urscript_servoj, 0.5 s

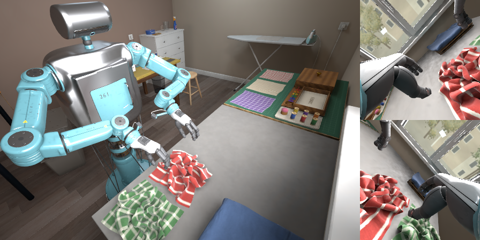R joints 75 36 -95 113 10 -69 84, 538 -92 923, 33 2 -94, 93 18 33, 57, tips 15 11 125, 21 83 125, 4 83 126. L joints 58 34 -75 114 3 -79 75, 534 109 922, 34 2 -94, -94 4 -34, 52, tips 15 -14 124, 21 -82 126, 4 -82 126. Torso joints 324. Base. Camera 922 -371 1461, -55 60 -58, 77 63 -7
servoj([1.3172, 0.6244, -1.6562, 1.9686, 0.1768, -1.2084, 1.4729]) # right
rq_move(103) # right
set_thumb([0.015, 0.011, 0.125]) # right
set_index([0.021, 0.083, 0.125]) # right
set_middle([0.004, 0.083, 0.126]) # right
servoj([1.0086, 0.5949, -1.3116, 1.9923, 0.0554, -1.3834, 1.3026]) # left
rq_move(116) # left
set_thumb([0.015, -0.014, 0.124]) # left
set_index([0.021, -0.082, 0.126]) # left
set_middle([0.004, -0.082, 0.126]) # left
set_torso([0.324])
set_base([0.000, 0.000, 0.0000])

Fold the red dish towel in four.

servoj([1.3192, 0.6529, -1.7066, 1.9963, 0.3865, -1.1331, 1.3897]) # right
rq_move(134) # right
set_thumb([0.015, 0.017, 0.124]) # right
set_index([0.021, 0.076, 0.125]) # right
set_middle([0.004, 0.077, 0.125]) # right
servoj([0.9335, 0.5183, -1.2902, 2.0089, 0.1801, -1.5911, 1.3838]) # left
rq_move(151) # left
set_thumb([0.015, -0.023, 0.124]) # left
set_index([0.021, -0.074, 0.125]) # left
set_middle([0.004, -0.075, 0.125]) # left
set_torso([0.323])
